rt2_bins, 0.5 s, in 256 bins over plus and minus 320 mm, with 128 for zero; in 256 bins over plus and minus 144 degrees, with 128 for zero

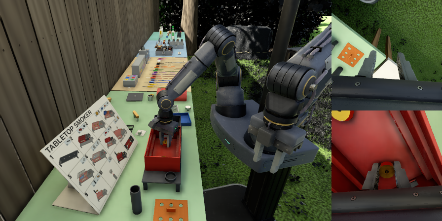R 444 -32 72, 0 1 -100, 70 -72 0, 27. L 274 391 295, 0 0 -100, -34 94 0, 38. Base. Camera 618 729 675, -20 -85 -48, -97 23 -1

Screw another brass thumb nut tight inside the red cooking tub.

0 128 128 128 128 128 110 167 128 128 128 128 128 128 166 128 128 128
